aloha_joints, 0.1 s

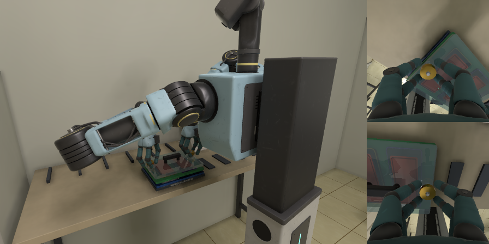R joints 116 8 -122 116 -76 55 10, 325 5 883, 0 0 -100, -5 -100 0, 22, tips 19 -19 131, 19 19 131, -19 19 131, -19 -19 131. L joints 44 60 -56 132 -111 98 8, 351 203 882, 0 -1 -100, 56 -83 1, 22, tips 19 19 131, 19 -19 131, -19 -19 131, -19 20 131. Torso joints 681. Base. Camera -348 529 1267, 78 -56 -27, -59 -81 -1
[0.771, 1.053, -0.975, 2.308, -1.933, 1.710, 0.137, 0.20, 0.019, 0.019, 0.131, 0.019, -0.019, 0.131, -0.019, -0.019, 0.131, -0.019, 0.020, 0.131, 2.016, 0.135, -2.135, 2.027, -1.335, 0.959, 0.168, 0.20, 0.019, -0.019, 0.131, 0.019, 0.019, 0.131, -0.019, 0.019, 0.131, -0.019, -0.019, 0.131, 0.681, 0.000, 0.000, 0.000]

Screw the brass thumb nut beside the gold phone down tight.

[0.727, 1.035, -0.927, 2.308, -1.950, 1.737, 0.714, 0.20, 0.018, 0.020, 0.131, 0.019, -0.020, 0.131, -0.019, -0.020, 0.131, -0.019, 0.020, 0.131, 1.980, 0.158, -2.109, 2.030, -1.376, 0.992, -0.403, 0.20, 0.019, -0.020, 0.131, 0.019, 0.019, 0.131, -0.019, 0.020, 0.131, -0.019, -0.020, 0.131, 0.681, 0.000, 0.000, 0.000]
